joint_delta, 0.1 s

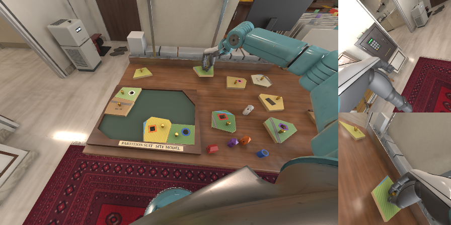R joints 93 64 -76 82 72 -55 21, 653 -428 67, 0 0 -100, 100 1 0, 4, tips 15 37 124, 24 54 125, 7 57 125. L joints 119 145 -35 119 104 -113 13, 95 539 309, 0 0 -100, -78 -63 0, 96, tips 15 12 123, 21 -106 124, 4 -106 125. Torso joints 154. Base. Head -22 54. Camera 207 -27 434, 54 -22 -81, -37 -93 0

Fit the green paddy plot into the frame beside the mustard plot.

R514510516565539470450496t501512496i499495498m500494497
